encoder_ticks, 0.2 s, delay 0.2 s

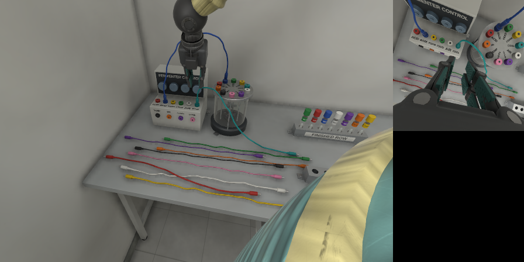R joints 143 8 33 108 -64 -45 95, 748 -35 293, 34 -14 -93, -42 -91 -2, 26. Torso joints 661. Base. Camera 134 133 602, 73 -20 -66, -27 -96 -1
3679,2134,2424,3281,1321,1539,3125,26,661,0,0,2048

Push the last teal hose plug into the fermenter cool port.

3691,2223,2464,3345,1367,1448,2926,26,662,0,0,2048
